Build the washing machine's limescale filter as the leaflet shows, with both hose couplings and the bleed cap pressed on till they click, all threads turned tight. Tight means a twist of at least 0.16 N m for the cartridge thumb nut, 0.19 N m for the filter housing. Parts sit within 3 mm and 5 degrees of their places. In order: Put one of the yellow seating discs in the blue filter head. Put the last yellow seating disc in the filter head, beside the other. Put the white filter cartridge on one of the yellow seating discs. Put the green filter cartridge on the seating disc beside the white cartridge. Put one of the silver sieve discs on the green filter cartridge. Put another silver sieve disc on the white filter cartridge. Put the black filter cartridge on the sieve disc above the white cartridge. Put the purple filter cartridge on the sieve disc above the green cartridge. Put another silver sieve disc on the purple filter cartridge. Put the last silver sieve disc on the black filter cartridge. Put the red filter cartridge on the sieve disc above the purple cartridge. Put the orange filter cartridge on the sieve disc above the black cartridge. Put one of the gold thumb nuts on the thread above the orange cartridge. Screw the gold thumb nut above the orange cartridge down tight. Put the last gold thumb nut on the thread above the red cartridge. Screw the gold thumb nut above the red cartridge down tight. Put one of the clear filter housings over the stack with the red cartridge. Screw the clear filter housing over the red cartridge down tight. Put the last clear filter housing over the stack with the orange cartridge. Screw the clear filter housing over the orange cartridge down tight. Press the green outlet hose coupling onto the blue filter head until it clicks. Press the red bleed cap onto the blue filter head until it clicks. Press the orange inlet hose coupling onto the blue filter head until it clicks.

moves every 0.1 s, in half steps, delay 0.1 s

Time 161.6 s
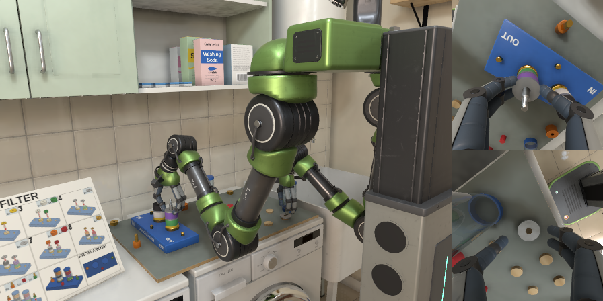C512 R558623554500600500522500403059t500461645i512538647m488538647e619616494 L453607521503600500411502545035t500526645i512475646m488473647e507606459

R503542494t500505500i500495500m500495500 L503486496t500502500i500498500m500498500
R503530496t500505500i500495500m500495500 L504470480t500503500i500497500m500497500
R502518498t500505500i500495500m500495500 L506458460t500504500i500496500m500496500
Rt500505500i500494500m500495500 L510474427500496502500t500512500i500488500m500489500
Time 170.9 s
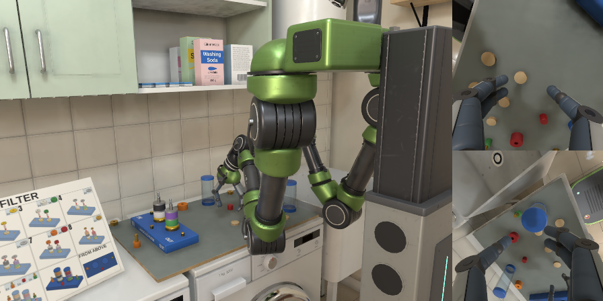C512 R568589575497599515518515403052t500465645i512534647m488534646e602611516 L508614548500600499410500543062t500540645i512461647m488461647e530605470

R580616506476508495500 L581514636
R555626501484506497500 L577514637
R533614498490504498500 L575514639
R521590498 L570514640504502499500
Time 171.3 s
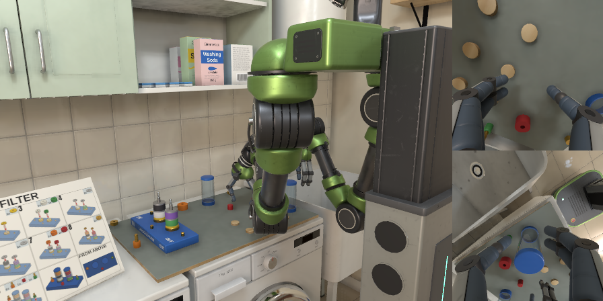C512 R581608576500600502514502401052t500465645i512534647m488534646e613615506 L522617572500600499410500544062t500540645i512461647m488461647e535595485

R511554498 L565514637
R505528497 L557512623
L544510598502502500500
L530506567
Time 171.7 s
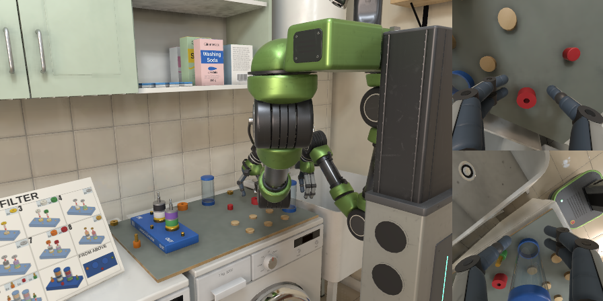C512 R582615576500600501513501401052t500465645i512534647m488534646e617616500 L531620590500600499411500545062t500540645i512461647m488461647e540580499

L515502536
L507500516
hold
hold
